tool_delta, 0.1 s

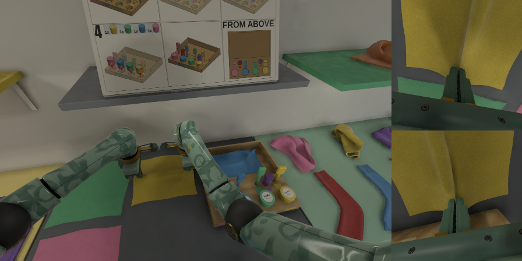R -32 559 388, 0 100 6, -18 -6 98, 2. L -229 558 353, -1 100 5, 19 5 -98, 2. Base. Head -12 42. Camera 598, 0 67 74, 100 0 0

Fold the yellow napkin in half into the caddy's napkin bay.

R500500486496500500498 L500500487504500500498 B500500500
